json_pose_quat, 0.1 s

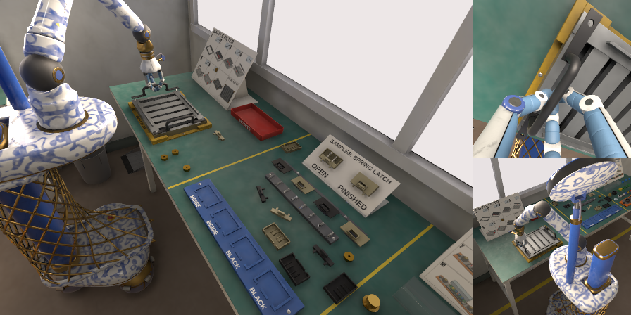R 452 230 72, 8 -2 -100, 1 -100 2, 0, tips 0 -7 147, 6 4 146, -5 3 147. Base. Camera 148 -963 677, 42 63 -66, 85 -52 6
{"arm": {"position": [0.452, 0.230, 0.072], "rotation": [0.012, 0.999, 0.008, 0.040], "gripper": 0.000, "thumb": [0.000, -0.007, 0.147], "index": [0.006, 0.004, 0.146], "middle": [-0.005, 0.003, 0.147]}, "base": [0.000, 0.000, 0.000]}

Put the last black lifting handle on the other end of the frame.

{"arm": {"position": [0.452, 0.231, 0.069], "thumb": [0.000, 0.004, 0.141], "index": [-0.006, -0.003, 0.138], "middle": [0.009, -0.006, 0.137]}}
